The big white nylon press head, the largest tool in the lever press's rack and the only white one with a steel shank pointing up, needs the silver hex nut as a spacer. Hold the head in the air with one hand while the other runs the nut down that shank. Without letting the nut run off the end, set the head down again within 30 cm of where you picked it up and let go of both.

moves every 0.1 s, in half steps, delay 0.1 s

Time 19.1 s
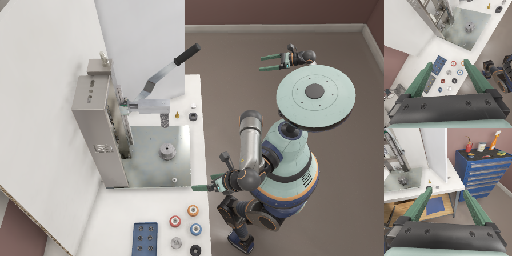C554 R593803572408537516521509597080e677846562 L515769385447578534576525560080e557741433

hold
R500496500 L500496500
R500486500e500486500 L500486500e500486500
R500474500e499474497 L500474500e500472500
R500462500e500462500 L500462500e500460500
R500454500e501452503 L500454500e501458498
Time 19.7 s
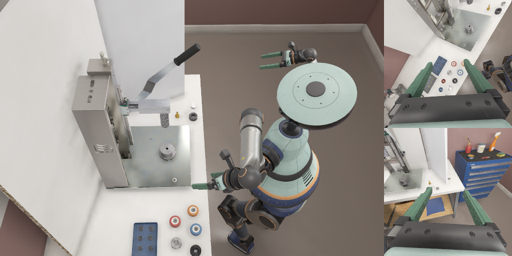C554 R593798572408537516521509597080e677843563 L515764385447578534576525560080e557738433

R500446500e503446505 L500446500e501458496
R500452500e503452503 L500452500e501458498
R500458500e500458500 L500460500e500458500
R500462500e498462499 L500462500e500460500
R500460500e500460500 L500460500e500460500
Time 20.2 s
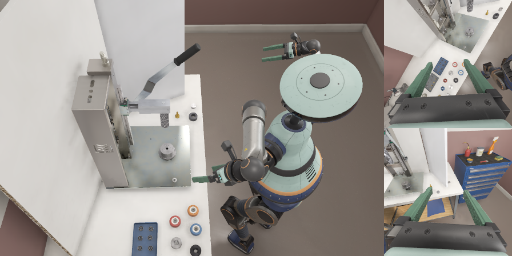C554 R593785572408537516521509597080e677829563 L515751385447578534576525560080e557727432

R500460500e500460500 L500460500e500460500
R500460500e500460500 L500460500e500460500
R500462500e500462500 L500462500e500460500
R500462500e500462500 L500462500e500460500
R500462500e500462500 L500462500e500460500
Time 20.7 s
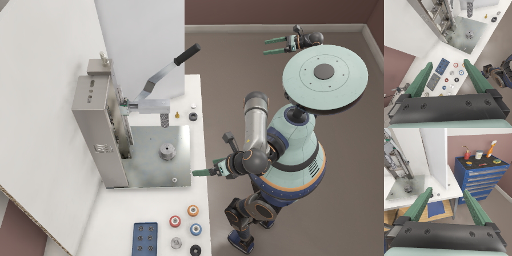C554 R593774572408537516521509597080e677818563 L515740385447578534576525560080e557716432

R500462500e500462500 L500460500e500460500
R500464500e499466497 L500464500e499460502
R500474500e496476494 L500474500e499462504
R500486500e496488494 L500488500e499476504
hold
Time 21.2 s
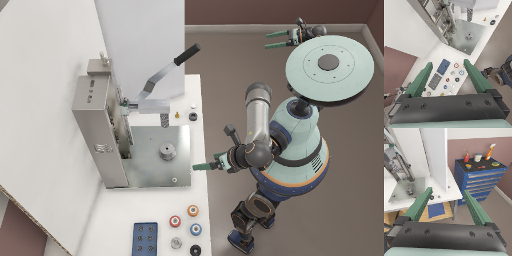C554 R593766572408537516521509597080e677809563 L515732385447578534576525560080e557705433

R500500500
hold
hold
L500514481492486498465
L500528460484472497500
L500532454480468496500
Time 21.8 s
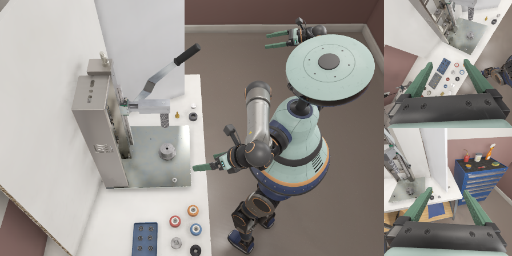C554 R593766572408537516521509597080e676809562 L515733384447579531574525563077e557704434

L500534454480468496500
L500534454481468494500
L500532454483468494500
L501532452482468496500
L502532454480468496500
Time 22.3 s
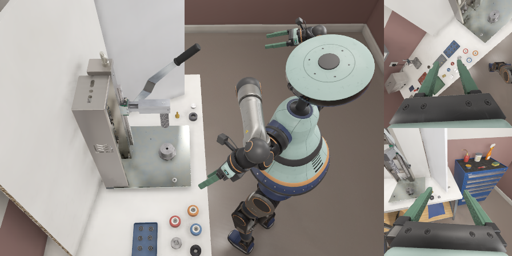C554 R593766572408537516521509597080e676809562 L515741372446584503556534576045e550708441

L501526465482468498500
L498520474482468503500
L494510487485468508500
L492502499487468513500
L491498508487468515500
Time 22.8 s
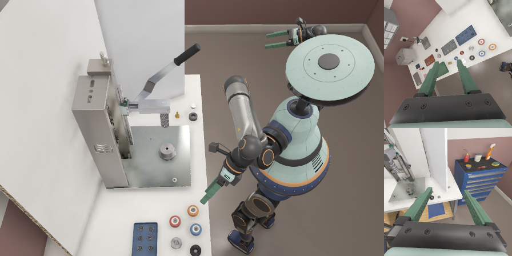C554 R593766572408537516521509597080e676809562 L515749362450581471529548583045e541715450

L490496511488470517500
L488492517490470518500
L488488523491472520500e469568551
L486482531490474524500e454586546
L484480537490474524500e452594539
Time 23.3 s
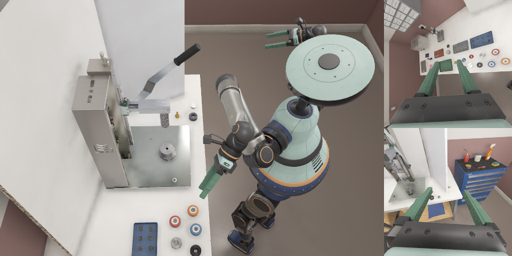C554 R593766572408537516521509597080e677809562 L512748366450570450499558582045e534730465

L483478541492476525500e460594533
L485476541491478527500e463594524
L485476541491478527500e475590519
L485478541494476525500
L486478542494476525500
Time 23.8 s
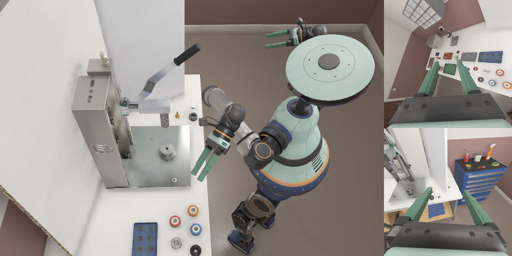C554 R593766572408537516521509597080e677809562 L507741377449550430462560570045e524756473

L486476542491476527500
L486476542491476527500
L486478542491476527500
L486480544493478527500
L483482545493478527500
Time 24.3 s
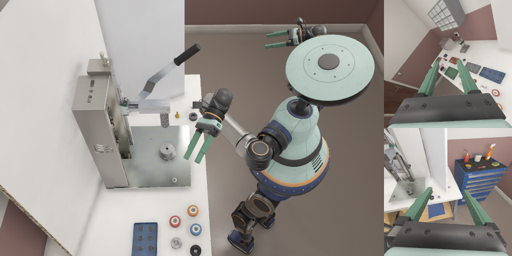C554 R593766572408537516521509597080e677809562 L503735388458532415433552553045e522777476

L479490546495480530500
L470502547496484532500
L459522548498492533500
L449540547500500534500e504578474
L441560540504510533500
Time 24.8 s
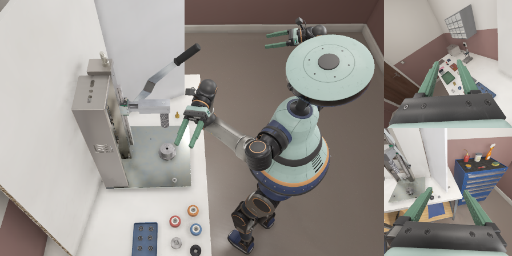C554 R593766572408537516521509597080e677809562 L496734401465516408413532538045e521795471

L435576532505518529500
L433584526507524523500
L434586523508530521500
L437588519508530520500
L439588520508530520500
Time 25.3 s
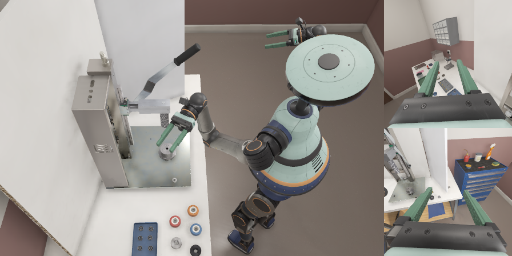C554 R593766572408537516521509597080e676809562 L478754410447509416416507554045e529818463

L436588521506530519500e543580432
L438586522506530519500e543574419
L436586521506530519500e547564419
L438586522508530520500
L440588523508530520500
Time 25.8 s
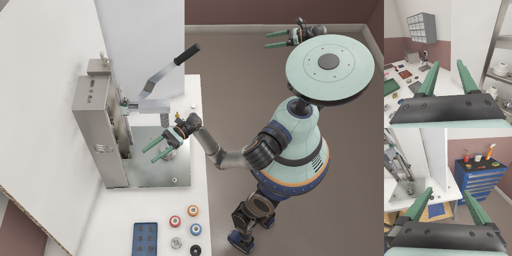C554 R593765572408537516521509597080e676809562 L461778415425500434434489574045e543839445

L443588521506530519500
L449592521508528515500
L460598525510526508500
L483604528509524497500
L502598526510518489500
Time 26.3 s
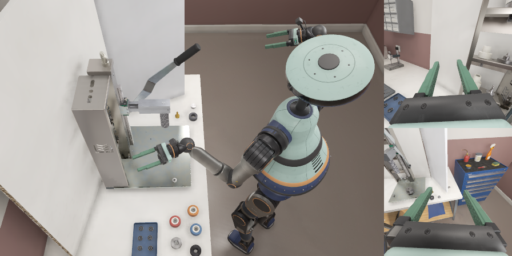C554 R593766572408537516521509597080e676809562 L446803421411491455458475588045e556847428

L508560515505510491500
hold
hold
hold
hold
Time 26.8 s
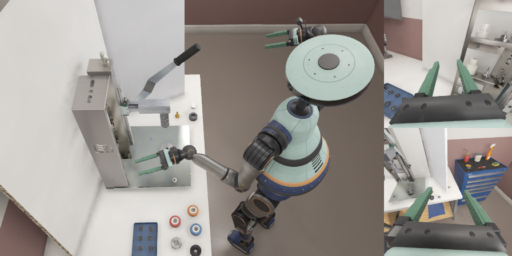C554 R593766572408537516521509597080e676809562 L446817424407498463465474590045e563849425

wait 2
L498498499
hold
L500500500
hold
L504506501501500496500
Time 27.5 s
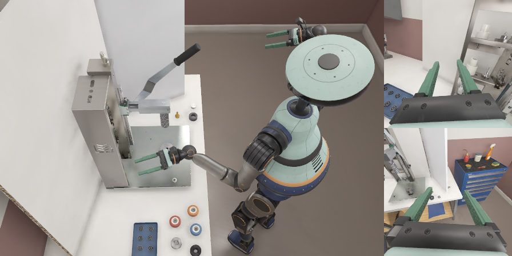C554 R593766572408537516521509597080e677809562 L446816424407498463465474590045e563849425

L522538509505502485500e518502485
L544572521507502473500e530504472
L558578521505502466500e531504470
L563568518504500463500e528502484
L562562516504498463500e518500489
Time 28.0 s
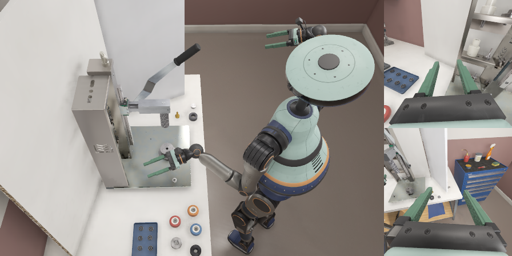C554 R593766572408537516521509597080e677809562 L454828428408515465462477589045e568849421

L564562517504496461500e511498487
L565560515504496461500e509498492
L567560515504496463500e508500494
L567560515504498463500e508500496
L567560515502498461500e504500495
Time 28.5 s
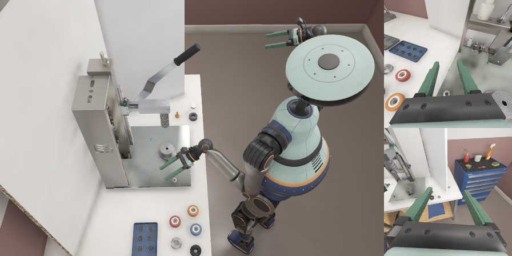C554 R593766572408537516521509597080e677809562 L474847433421550464453489587045e573849418

L568560516504496461500e503498499
L563554514503496465500e499500496
L539534510503498478500e497500497
L513510504e496500499
hold
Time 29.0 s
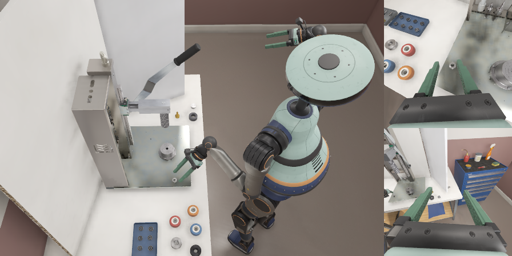C554 R593766572408537516521509597080e676809562 L488859437439571465450500586045e574849416

L498500499
L496504499
L485524501500504500500
L473544504500508500500
L475546505
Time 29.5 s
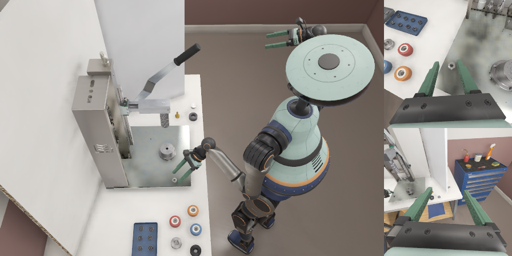C554 R593766572408537516521509597080e676809562 L486863437438571466451500587045e573849415

L484536503500504500500
L493528502
L498522499
L501514498
hold
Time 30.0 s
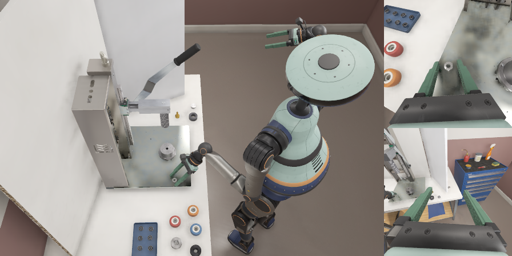C554 R593766572408537516521509597080e676809562 L483871438437571467453500588045e574849414

hold
hold
L499496502500500500460
L499494502500500500460
L500496500500500500460
Le496500494
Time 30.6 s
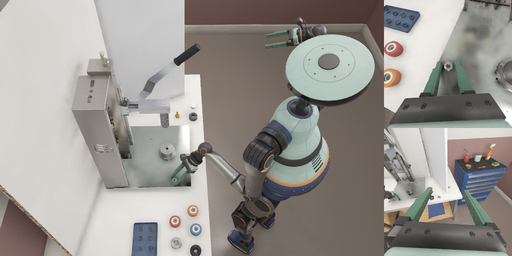C554 R593766572408537516521509597080e676809562 L483871438437571467453500589027e574849414

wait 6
L500502500
hold
hold
Le490500491
Le475498473
